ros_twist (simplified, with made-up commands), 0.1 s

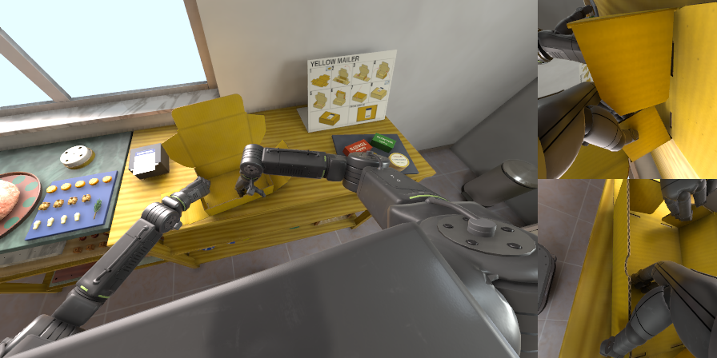R 420 -50 34, -21 -35 -91, 48 78 -41, 81, tips 12 -7 103, 18 89 104, 2 91 104, -11 90 102, -24 88 86. L 514 121 57, 87 0 -48, -1 100 -1, 0, tips 11 -32 104, 20 -43 106, 6 -42 104, -9 -36 47, -18 -35 42. Base. Head -17 58. Camera 109 -20 632, 51 -15 -85, -29 -96 0

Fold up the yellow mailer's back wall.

right_twist: {linear: {x: 0.000, y: 0.000, z: 0.000}, angular: {x: 0.00, y: 0.00, z: 0.00}}
right_gripper: {position: 0.081}
right_thumb: {thumb_x: 0.000, thumb_y: 0.000, thumb_z: 0.000}
right_index: {index_x: 0.000, index_y: 0.000, index_z: 0.000}
right_middle: {middle_x: -0.001, middle_y: -0.012, middle_z: 0.004}
right_ring: {ring_x: 0.000, ring_y: 0.000, ring_z: 0.000}
right_little: {little_x: 0.000, little_y: 0.000, little_z: 0.000}
left_twist: {linear: {x: -0.004, y: -0.001, z: -0.009}, angular: {x: 0.02, y: -0.16, z: 0.00}}
left_gripper: {position: 0.000}
left_thumb: {thumb_x: 0.000, thumb_y: 0.000, thumb_z: 0.000}
left_index: {index_x: 0.000, index_y: 0.000, index_z: 0.000}
left_middle: {middle_x: 0.000, middle_y: 0.000, middle_z: 0.000}
left_ring: {ring_x: 0.000, ring_y: 0.000, ring_z: 0.000}
left_little: {little_x: 0.000, little_y: 0.000, little_z: 0.000}
cmd_vel: {linear: {x: 0.000, y: 0.000}, angular: {z: 0.00}}
head: {pan: 0.00, tilt: 0.00}
